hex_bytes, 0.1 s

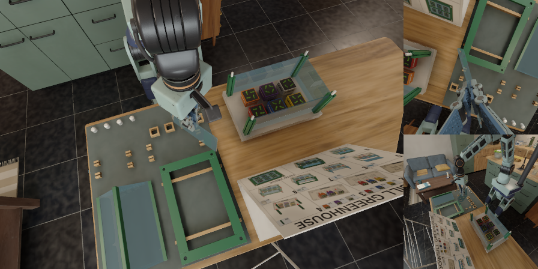R -45 436 207, 0 100 0, -61 0 -79, 2. Base. Camera 673, -4 93 37, 100 4 0

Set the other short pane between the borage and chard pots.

83F6F87CC7F87F48EBFFF800800800
